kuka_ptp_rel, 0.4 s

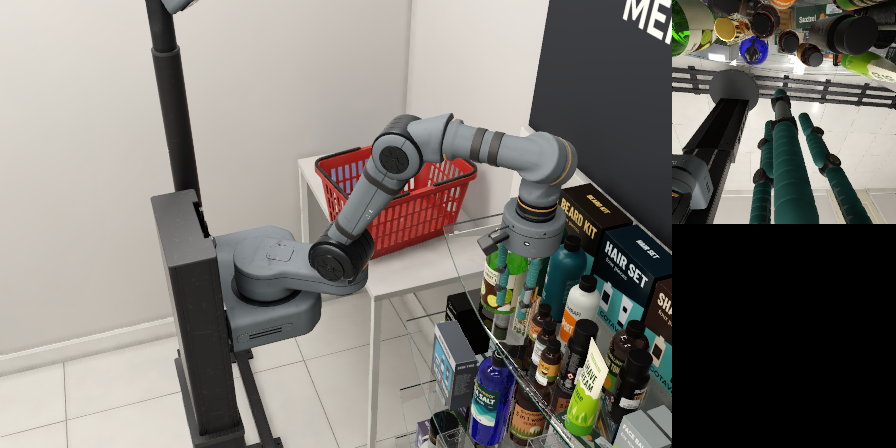R joints 32 13 17 73 -36 110 -129, 438 -327 511, -1 1 -100, 75 -66 -1, 40. Torso joints 880. Base. Camera -177 -1134 1399, 26 76 -59, 94 -33 -1

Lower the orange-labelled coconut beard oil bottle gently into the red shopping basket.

PTP_REL {A1 2.17, A2 -3.41, A3 12.08, A4 -12.41, A5 0.02, A6 0.23, A7 -4.22}
